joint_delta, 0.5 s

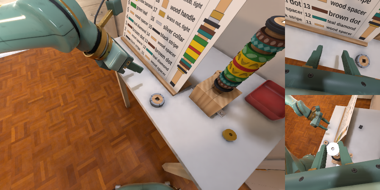R joints 147 65 -53 108 -93 119 -32, 478 -241 1072, 38 60 -71, 84 -54 0, 29. L joints 122 38 -84 123 95 -71 -127, 580 12 783, 35 -55 -76, -84 -54 0, 48. Torso joints 25. Base. Camera 306 -3 1030, 53 -2 -85, -5 -100 0

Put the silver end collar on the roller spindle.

R459527513548519456523471 B500500500
